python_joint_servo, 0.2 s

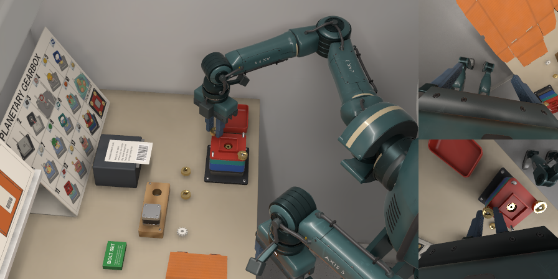R joints 73 118 -79 106 -84 84 154, 215 -590 97, -1 0 -100, -26 97 0, 23. L joints 113 1 -88 79 112 -96 79, 410 -73 247, 0 0 -100, 0 -100 0, 110. Torso joints 319. Base. Camera 877 372 1268, -39 -58 -72, -84 54 2
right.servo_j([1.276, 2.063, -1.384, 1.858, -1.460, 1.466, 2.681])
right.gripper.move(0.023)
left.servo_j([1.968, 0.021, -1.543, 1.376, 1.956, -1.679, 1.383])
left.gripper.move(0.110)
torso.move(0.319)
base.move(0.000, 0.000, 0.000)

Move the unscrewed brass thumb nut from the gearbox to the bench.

right.servo_j([1.289, 2.060, -1.384, 1.857, -1.466, 1.478, 2.221])
right.gripper.move(0.013)
left.servo_j([1.969, 0.020, -1.542, 1.373, 1.957, -1.680, 1.382])
